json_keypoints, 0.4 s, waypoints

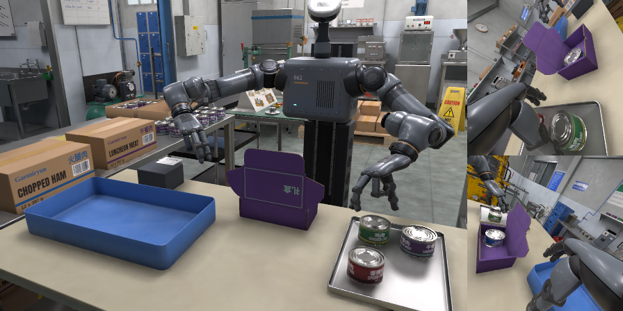R 715 -135 1018, 3 26 -97, 66 72 21, 90, tips 17 -6 124, 28 100 125, 6 100 125, -13 40 67. L 652 357 946, 31 10 -95, -69 71 -15, 96, tips 17 10 123, 29 -103 124, 6 -104 125, -13 -40 67. Base. Camera 1543 490 1371, -80 -50 -32, -52 85 -2
{"right": {"points": [711.2, -165.6, 1133.8, 678.9, -174.2, 1006.2, 751.6, -95.6, 1029.6], "thumb": [17.0, -6.2, 123.6], "index": [28.4, 99.5, 124.7], "middle": [5.6, 100.1, 124.6], "ring": [-13.1, 40.2, 66.9]}, "left": {"points": [615.6, 345.4, 1059.3, 612.3, 398.1, 936.9, 692.4, 316.0, 954.4], "thumb": [16.8, 10.0, 122.8], "index": [28.8, -103.4, 124.3], "middle": [5.6, -103.6, 124.8], "ring": [-13.1, -40.3, 66.5]}, "base": [0.0, 0.0, 0.000]}

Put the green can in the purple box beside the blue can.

{"right": {"points": [711.5, -165.2, 1133.9, 679.3, -173.8, 1006.2, 752.1, -95.4, 1029.6], "thumb": [16.9, -7.1, 123.9], "index": [28.6, 99.5, 124.7], "middle": [5.6, 100.4, 124.6], "ring": [-13.0, 40.2, 66.8]}, "left": {"points": [617.2, 352.1, 1001.5, 614.0, 404.7, 879.1, 694.1, 322.7, 896.6], "thumb": [16.9, 10.2, 122.7], "index": [28.9, -103.4, 124.0], "middle": [5.6, -104.1, 124.7], "ring": [-13.3, -40.2, 65.8]}}
